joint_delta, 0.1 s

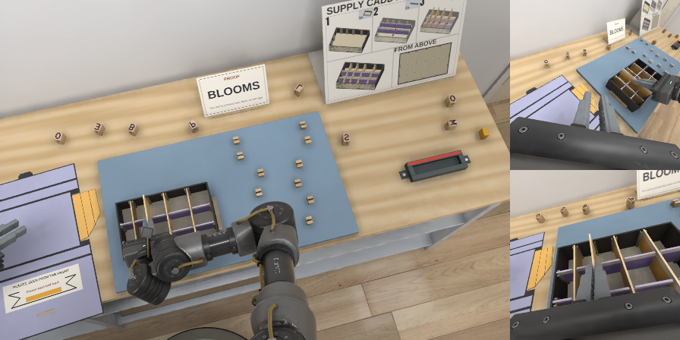R joints 47 19 -87 115 -38 -102 -53, 490 -73 894, 82 -7 -57, -9 -100 0, 2. L joints 98 58 -123 123 -9 -11 -95, 529 188 1037, 47 -67 -57, -82 -57 0, 14. Torso joints 800. Base. Camera 96 -232 2072, 35 -12 -93, -32 -95 -1

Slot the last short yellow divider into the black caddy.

R516497462480490518553498 B500500500
